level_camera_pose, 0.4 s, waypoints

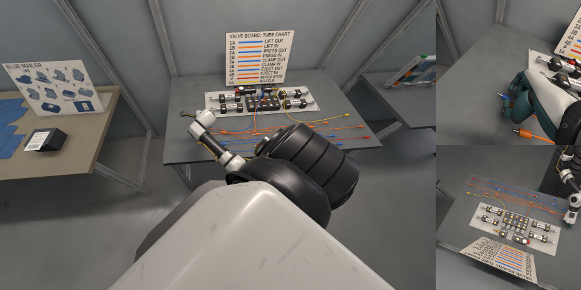R -127 677 523, -34 94 1, 3 0 100, 10, tips 17 30 106, 18 65 107, 6 44 75, -10 40 66, -22 39 60. Base. Head -45 60. Camera 695, 0 87 50, 100 0 0
R468669381466594501503500600010t500500500i500500500m500500500r500500500l500500500 B500500500 E500500

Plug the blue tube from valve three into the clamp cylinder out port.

R466674381466594504514500599010m499500500
